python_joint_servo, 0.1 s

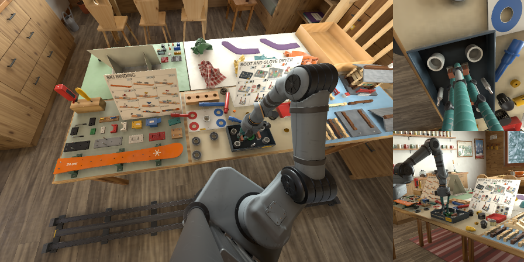R joints 15 -58 48 122 -3 11 -123, 439 170 36, 0 0 -100, 28 96 0, 24. Torso joints 814. Base. Camera -10 205 827, 35 25 -90, 58 -81 0
arm.servo_j([0.258, -1.004, 0.846, 2.135, -0.053, 0.187, -2.150])
arm.gripper.move(0.024)
torso.move(0.814)
base.move(0.000, 0.000, 0.000)

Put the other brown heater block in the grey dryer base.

arm.servo_j([0.258, -1.005, 0.848, 2.136, -0.058, 0.183, -2.142])
arm.gripper.move(0.036)
